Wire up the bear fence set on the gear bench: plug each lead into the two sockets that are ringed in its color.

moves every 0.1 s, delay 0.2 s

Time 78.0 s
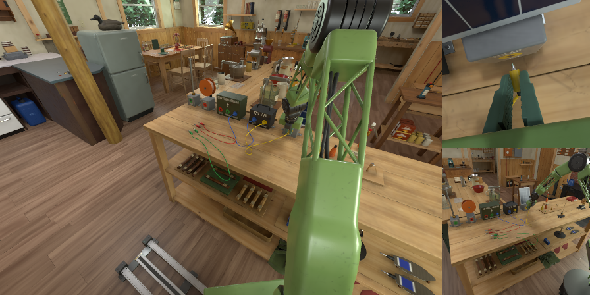C538 R603647472522592533583500445012e571505372 E494538

R505500507
R506500508
R506500509
R506500510
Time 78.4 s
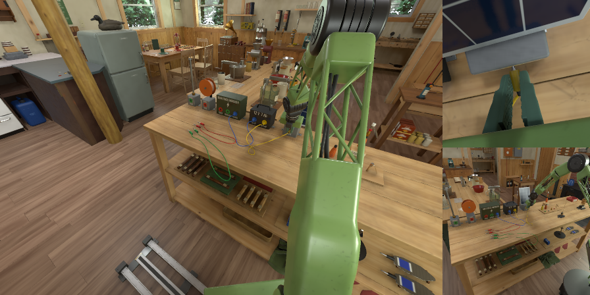C538 R605647474522592533583500445012e572507374 E494538

hold
hold
R501500503
R499500500
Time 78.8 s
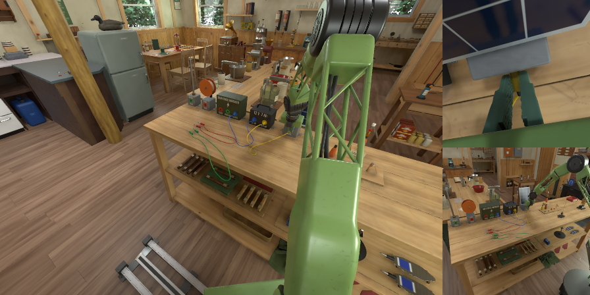C538 R606647476522592532583500445012e573508375 E494538

R499500499
hold
hold
R500500499
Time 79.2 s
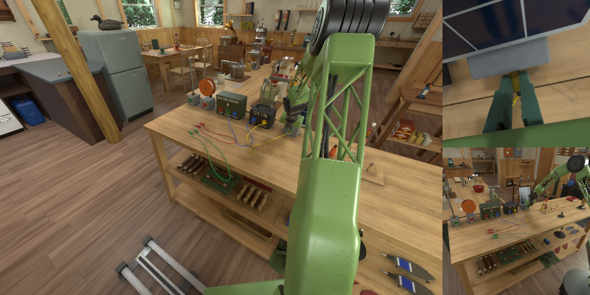C538 R605647475522592534583500445012e572508374 E494538

R500501500499501500514
hold
R500501500500500500500
hold
R500498499
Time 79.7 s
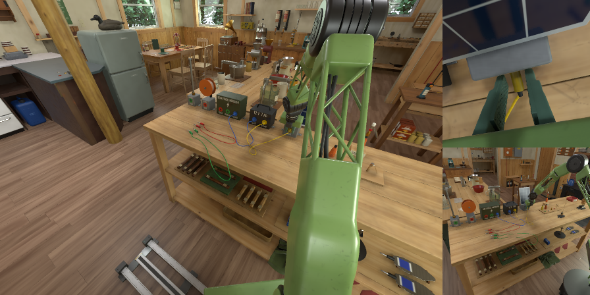C538 R605648475522592533583500444027e572508375 E494538

R499491498
R496484496500499500500
R490481493500492500500
R484481491499484500500
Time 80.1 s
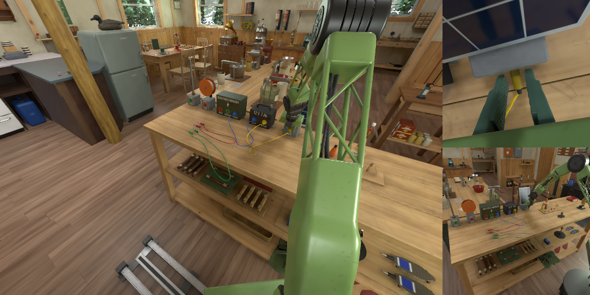C538 R605645475522592533583500444027e572507374 E494538

R481484490499481500500
R480494490500481501500
R481500491500481501500
R482500491499481500500
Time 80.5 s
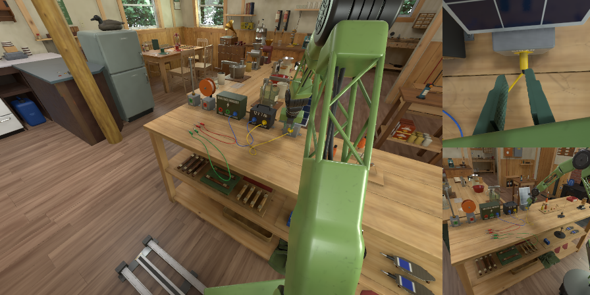C538 R598638471515592537593499464027e570501367 E494538

R481500492499481500500
R481500492499481500500
R478500490499480500500
R472500486499479500500
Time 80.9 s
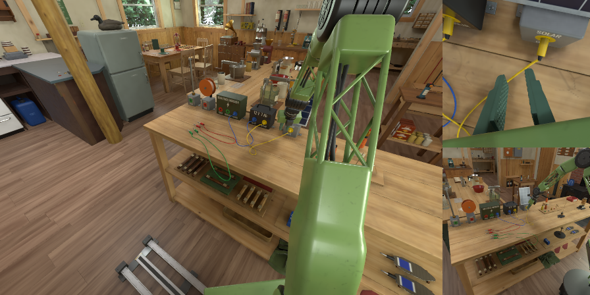C538 R590638467504592538600500492027e569498363 E494538

R466500482500478500500
R460501478500484500500
R455501476499493500500
R459500478
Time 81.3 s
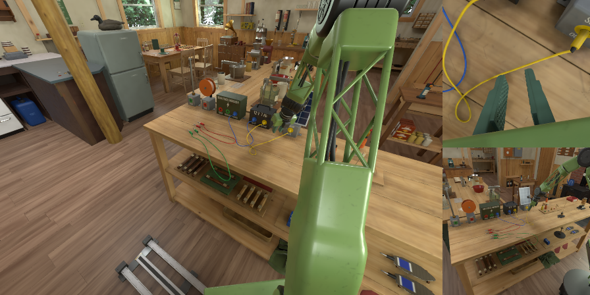C538 R577638461492592537598499522027e566496360 E494538

R472500484
R487501492500500501500
R495500498
hold
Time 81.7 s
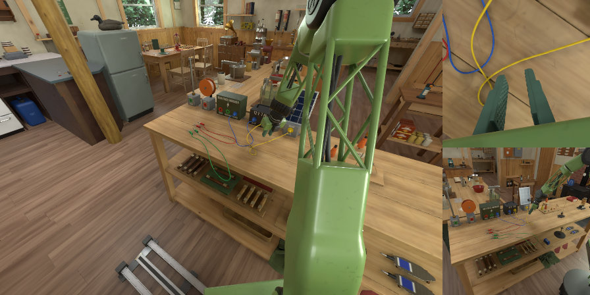C538 R562638452491593537597499525027e558492356 E494538

R500500500
hold
B502503499
B507509498
B514517496
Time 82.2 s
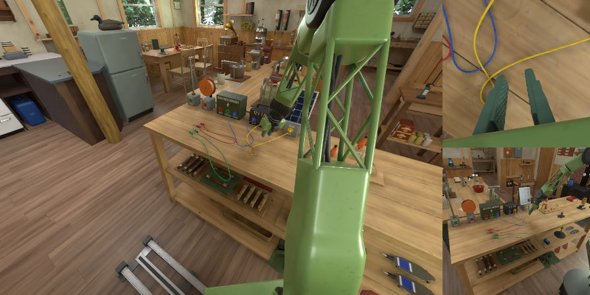C538 R562638452491593537597500525027e558491355 E494538

B521525494
B526533492
B531540491
B535544489
